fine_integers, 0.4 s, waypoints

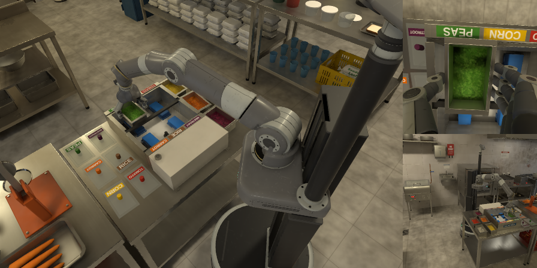R 776 -334 946, 16 -11 -98, -57 -82 0, 98, tips 0 -65 176, 30 59 178, 0 57 178, -30 53 178. Base. Camera 144 606 1929, 18 -64 -75, -98 -21 -5
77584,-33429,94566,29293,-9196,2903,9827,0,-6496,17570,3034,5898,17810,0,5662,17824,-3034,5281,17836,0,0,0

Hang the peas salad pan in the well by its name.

77511,-33483,91827,29285,-9202,2950,10150,0,-6754,17578,3034,6107,17811,0,5873,17826,-3034,5491,17838,-3,-2,-5
